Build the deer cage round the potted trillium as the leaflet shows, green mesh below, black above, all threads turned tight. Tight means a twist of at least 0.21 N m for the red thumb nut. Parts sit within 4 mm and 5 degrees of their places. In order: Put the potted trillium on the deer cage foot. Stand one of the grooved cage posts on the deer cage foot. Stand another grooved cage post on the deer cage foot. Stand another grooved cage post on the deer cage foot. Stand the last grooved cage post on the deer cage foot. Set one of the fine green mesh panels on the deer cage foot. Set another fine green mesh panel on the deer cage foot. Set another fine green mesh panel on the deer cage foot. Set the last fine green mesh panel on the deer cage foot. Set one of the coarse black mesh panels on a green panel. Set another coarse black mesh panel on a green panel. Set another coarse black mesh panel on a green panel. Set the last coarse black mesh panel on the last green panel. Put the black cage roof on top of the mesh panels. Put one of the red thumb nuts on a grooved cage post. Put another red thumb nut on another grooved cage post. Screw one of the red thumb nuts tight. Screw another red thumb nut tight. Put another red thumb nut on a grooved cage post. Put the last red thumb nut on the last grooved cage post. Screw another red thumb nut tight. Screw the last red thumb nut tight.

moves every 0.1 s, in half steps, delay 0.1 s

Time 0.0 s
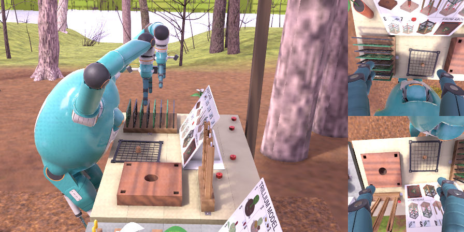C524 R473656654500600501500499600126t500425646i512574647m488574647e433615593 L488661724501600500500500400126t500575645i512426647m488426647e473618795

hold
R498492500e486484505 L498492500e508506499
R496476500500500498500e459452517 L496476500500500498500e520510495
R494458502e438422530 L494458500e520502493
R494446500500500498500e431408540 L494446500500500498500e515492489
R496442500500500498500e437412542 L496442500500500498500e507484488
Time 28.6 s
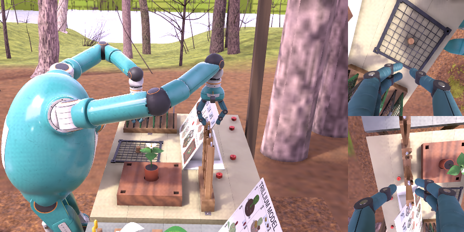C524 R539665613500600500400500502038t500472646i512527647m488527647e488627563 L458707707500600499409500458014t500516646i512485647m488485646e410637763

R494520501500498500500
R488540501500496500500
R490554499
R496558500
R500554500
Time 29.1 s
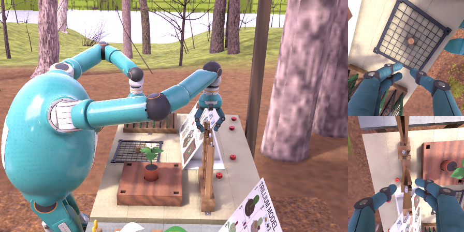C524 R537674613500600500400500501038t500472646i512527647m488527647e488630560 L458708707500600500409500458015t500517646i512485647m488485647e411637763

R500542500
R500524500
hold
R500500500
Rt500505500i500495500m500495500
hold
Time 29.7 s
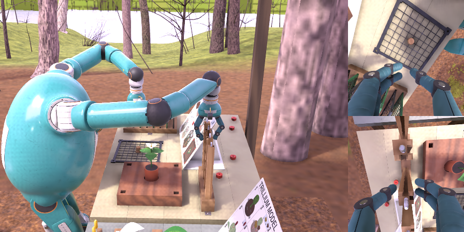C524 R537681613500600500400500501038t500472646i512526647m488526647e488634558 L458707707500600500409500458015t500517646i512485647m488485647e411637763

Rt500506500i500494500m500494500
Rt500506500i500494500m500494500
Rt500506500i500494500m500494500
Rt500506500i500494500m500494500
Rt500501500i500499500m500499500
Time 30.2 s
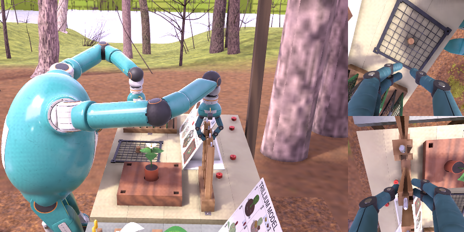C524 R537681613500600500400500501021t500480646i512518647m488518647e488634558 L458708707500600500409500458015t500517646i512485647m488485647e411637763

Rt500510496i500493497m500493497
Rt500519491i500486494m500486494
Rt500525488i500481492m500481492
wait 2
R500474500
R500448500i500481492m500481492
R498440502
R496446504
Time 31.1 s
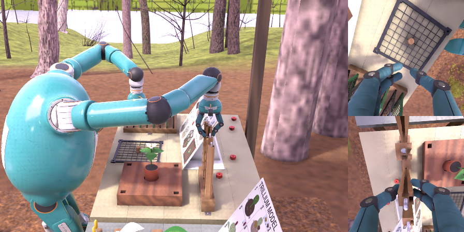C524 R537676613500600500400500501018t500482645i512517646m488517646e488632559 L458707707500600500409500458015t500517646i512485647m488485647e411637763

R483450513
R464452529
R440458549e495470512
R423464565e489458515
R416480573e492466519
